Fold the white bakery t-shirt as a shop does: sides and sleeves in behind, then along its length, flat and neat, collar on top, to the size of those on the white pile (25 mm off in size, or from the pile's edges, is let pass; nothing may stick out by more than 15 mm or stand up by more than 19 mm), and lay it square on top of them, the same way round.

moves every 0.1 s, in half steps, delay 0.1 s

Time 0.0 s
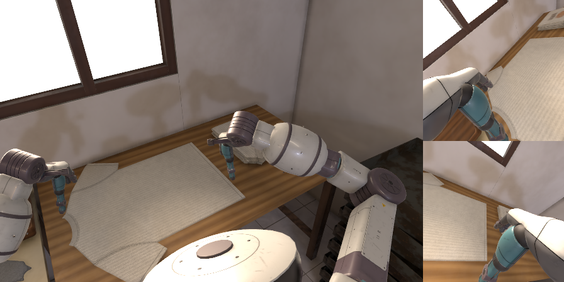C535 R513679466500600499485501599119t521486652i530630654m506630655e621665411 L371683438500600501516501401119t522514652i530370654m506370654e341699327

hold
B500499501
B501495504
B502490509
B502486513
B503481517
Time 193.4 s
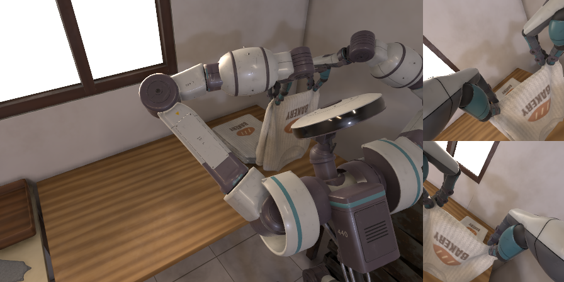C535 R605640541489599514439483578000t519546653i531563655m506564655e728647513 L562639515495599516532517407000t524456654i529435655m507436654e462604457

hold
hold
hold
hold
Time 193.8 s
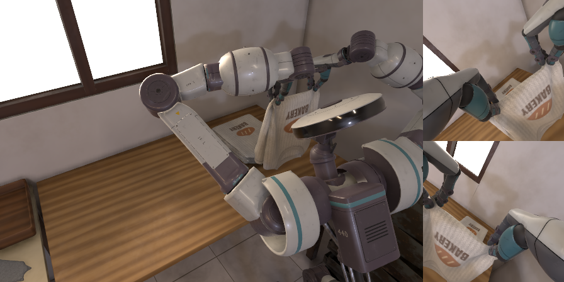C535 R605640541489599514439483578000t519546653i531563655m506564655e728647513 L562639515495599516532517407000t524456654i529435655m507436654e462604457

hold
hold
hold
hold
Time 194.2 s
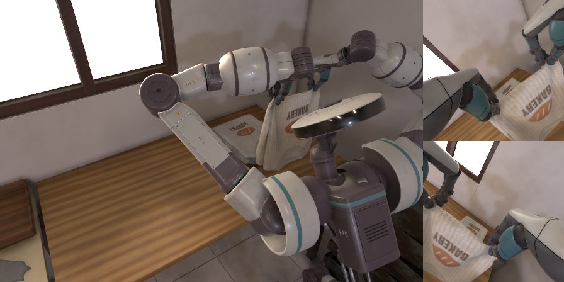C535 R605640541489599514439483578000t519546653i531563655m506564655e728647513 L562639515495599516532517407000t524456654i529435655m507436654e462604457

hold
hold
hold
hold
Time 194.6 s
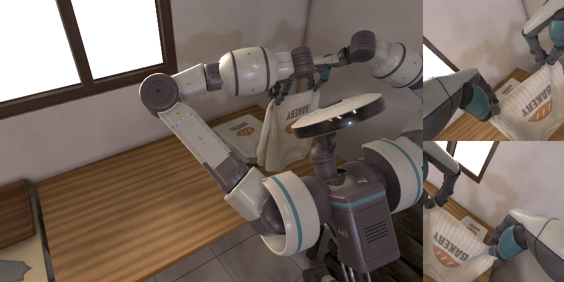C535 R605640541489599514439483578000t519546653i531563655m506564655e728647513 L562639515495599516532517407000t524456654i529435655m507436654e462604457

hold
hold
hold
hold
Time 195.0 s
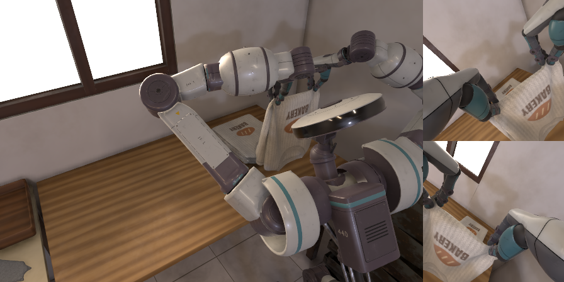C535 R605640541489599514439483578000t519546653i531563655m506564655e728647513 L562639515495599516532517407000t524456654i529435655m507436654e462604457

hold
hold
hold
hold
hold
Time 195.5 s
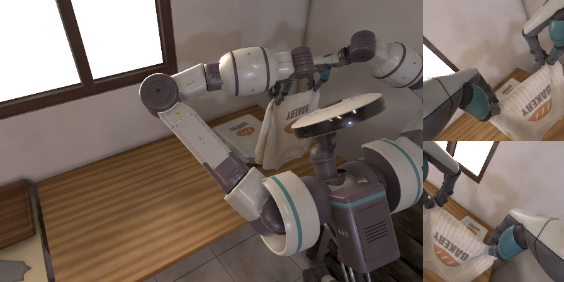C535 R605640541489599514439483578000t519546653i531563655m506564655e728647513 L562639515495599516532517407000t524456654i529435655m507436654e462604457

hold
hold
hold
hold
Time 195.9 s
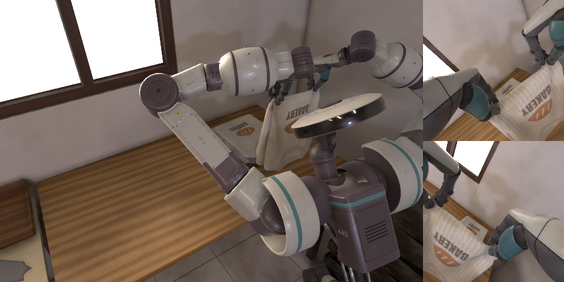C535 R605640541489599514439483578000t519546653i531563655m506564655e728647513 L562639515495599516532517407000t524456654i529435655m507436654e462604457

hold
hold
hold
hold
hold
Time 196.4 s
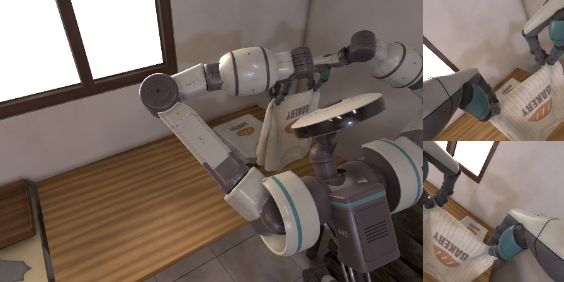C535 R605640541489599514439483578000t519546653i531563655m506564655e728647513 L562639515495599516532517407000t524456654i529435655m507436654e462604457

hold
hold
hold
hold
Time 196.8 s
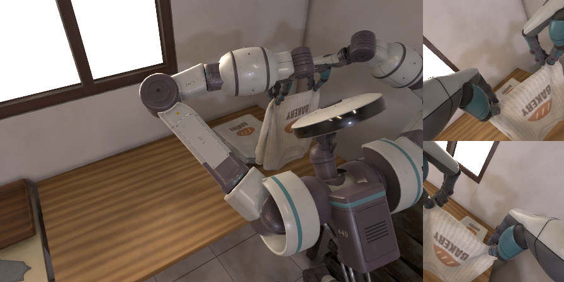C535 R605640541489599514439483578000t519546653i531563655m506564655e728647513 L562639515495599516532517407000t524456654i529435655m507436654e462604457

hold
hold
hold
hold
hold
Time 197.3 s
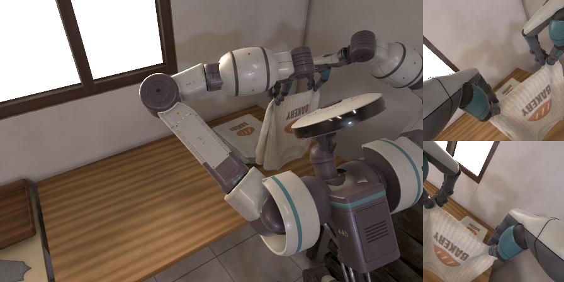C535 R605640541489599514439483578000t519546653i531563655m506564655e728647513 L562639515495599516532517407000t524456654i529435655m507436654e462604457

hold
hold
hold
hold
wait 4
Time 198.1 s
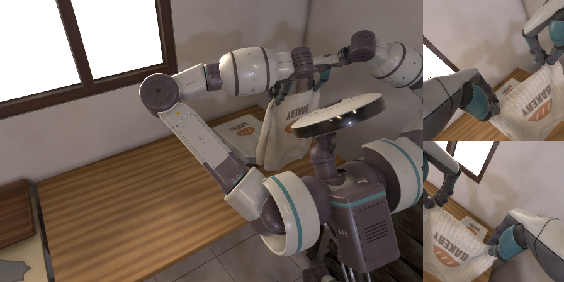C535 R605640541489599514439483578000t519546653i531563655m506564655e728647513 L562639515495599516532517407000t524456654i529435655m507436654e462604457

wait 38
R496506506 L496506506
R491512512 L493512511
R488516515497498499500 L490516514497500499500
R487516517 L488518515
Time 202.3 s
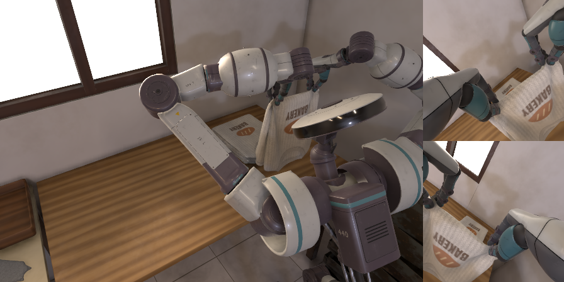C535 R604642543489599513439483577000t519546653i531563655m506564655e727648514 L561640516495599516532517407000t524456654i529435655m507436654e461606458

R487516517499498498500 L487518516497498499500
R485516516499498498500 L487516516496498501500
R483514519499498496500 L485512516496498501500
R482512521499496496500 L485512518497498499500
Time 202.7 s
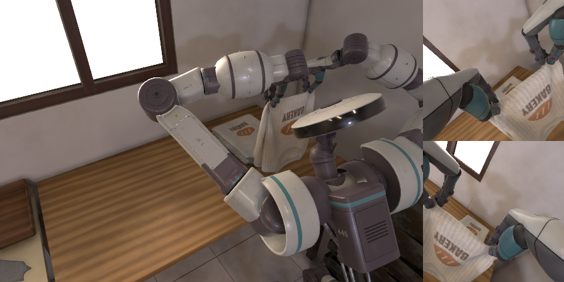C535 R601645546491599512438485577000t519546653i531563655m506564655e725648517 L558644519494599513533514407000t524456654i529435655m507436654e459609459

R481510524499496498500 L482510521497496499500
R479508525499496498500 L480508522496496501500
R477506525497496497500 L481506524496498499500
R476506528497498497500e477492519 L480506526497498499500e490510497
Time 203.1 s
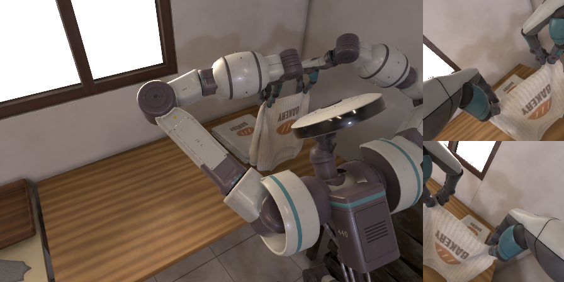C535 R597647552493599510435488575000t519546653i531563655m506564655e720648521 L554646524494599510536512407000t524456654i529435655m507436654e457612459

R475506530497498497500 L477506530497498499500e490510497
R478504533497498497500 L477504530497498497500e491514499
R479506535495498498500 L476506534496500495500e489518500
R477506536496500499500 L477506536497500497500
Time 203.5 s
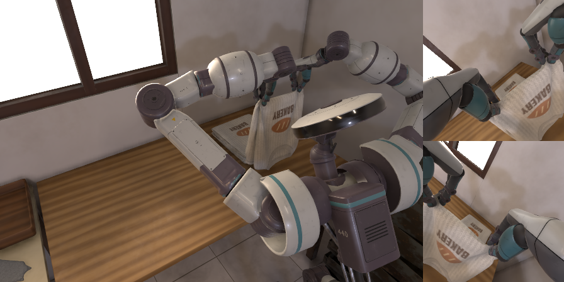C535 R593648557495600507433491574000t519546653i531563655m506564655e716647524 L550647529496600508537509408000t524456654i529435655m507436654e456614459

R477504536496500499500 L477506536497500497500
R477506536495500498500 L478508533496500495500
R478508533497500497500 L476508534496500495500
R478512533497500497500 L476510534496500495500
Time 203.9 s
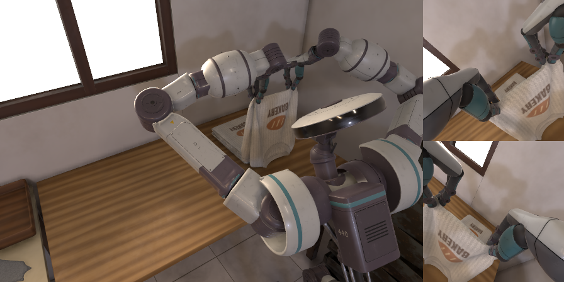C535 R587650566496600502433496574000t519546653i531563655m506564655e708647530 L544649538499600504537504407000t524456654i529435655m507436654e454619460

R478514533495500498500 L477514532496500495500
R478518533495500498500 L479518531497500497500e492516501
R480520533495500498500e478498515 L480522533495502498500e494514502
R479522531495500498500e479502514 L480524533494500496500
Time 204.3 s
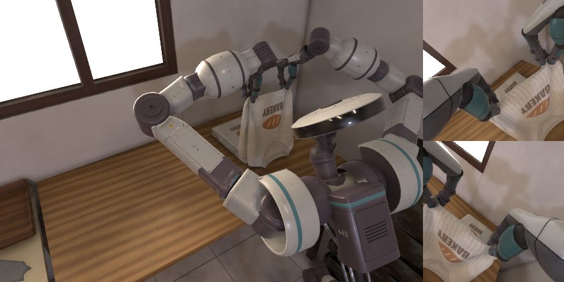C535 R582654573499600498433501574000t519546653i531563655m506564655e703647534 L540652545502600501537500407000t524456654i529435655m507436654e452623461

R480526533495502498500e478504515 L479526531496500495500
R478530533495500498500 L477528532496500495500
R479532531495500498500 L477534532496500495500
R479534531495500498500 L480534533496500495500
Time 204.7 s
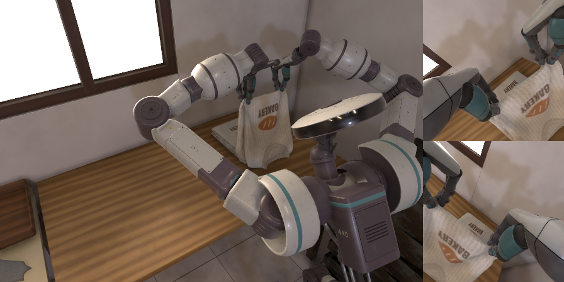C535 R578660580500600493433505574000t519546653i531563655m506564655e697649538 L535658552506600496537495407000t524456654i529435655m507436654e451629463

R479536531495500498500 L481536530494502496500
R482536532493500498500 L479536531494500496500
R480536533492500496500 L479538531496500495500
R479538531494500496500e475506513 L481538530496500495500e495520504
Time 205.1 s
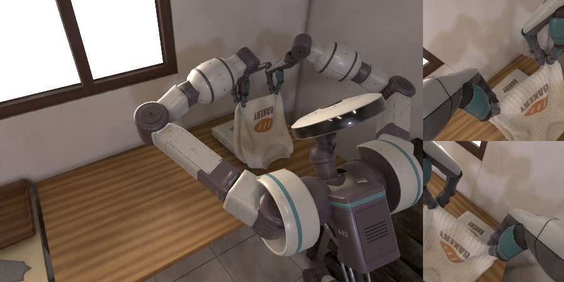C535 R574667587503599488433511574000t519546653i531563655m506564655e691651541 L531666559509599492537489408000t524456654i529435655m507436654e450635465

R479538529495500498500e479504512 L481538530496500495500
R481536530495500498500 L481538530494500496500
R483536530495500498500 L481538528494500494500
R481536530495500498500 L481536530495502493500
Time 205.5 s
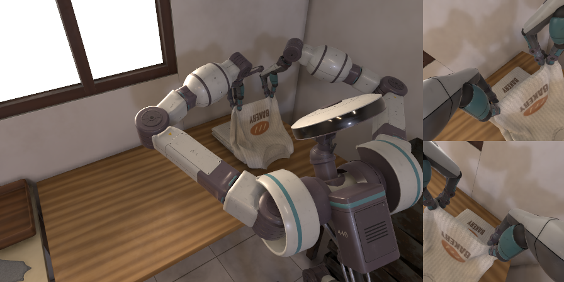C535 R569676593505598483433516573000t519546653i531563655m506564655e685653544 L527675565513598488536484408000t524457654i529435655m507437654e450640467

R481536530494500496500 L479536529496500495500
R481534528494500496500 L481534528496500495500
R482532528495500498500 L482532528494500496500e503514509
R482532528495500498500 L482532528494500496500
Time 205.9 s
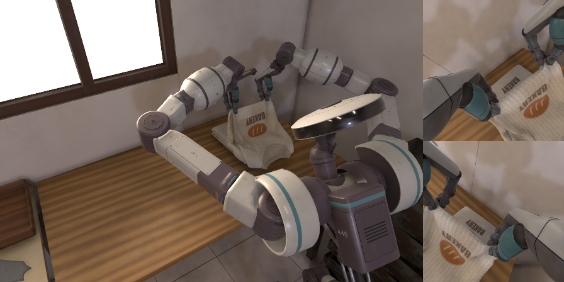C535 R565683599508597478434521572000t519546653i531563655m506564655e679656547 L523682571517597484535479409000t524457654i529435655m507437654e450645469

R482532528495500498500 L484532527496500495500
R482534528494500496500 L482536526496500495500
R482532526494498496500 L482532526494500496500
R484532525495498498500 L484532525494502496500
